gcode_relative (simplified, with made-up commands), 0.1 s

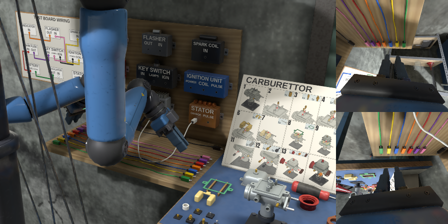R 405 -261 108, 18 -62 -77, 96 28 0, 17. L 407 191 104, 22 61 -76, -95 31 -3, 17. Base. Camera -676 -776 677, 83 44 -36, 47 -88 2

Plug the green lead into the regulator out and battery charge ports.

T1 G91 G1 X-5.5 Y-4.2 Z-5.9 A0.0 B-0.3 C-3.6 S16.8
T2 G91 G1 X-3.8 Y10.7 Z-6.3 A0.2 B0.3 C3.7 S16.8
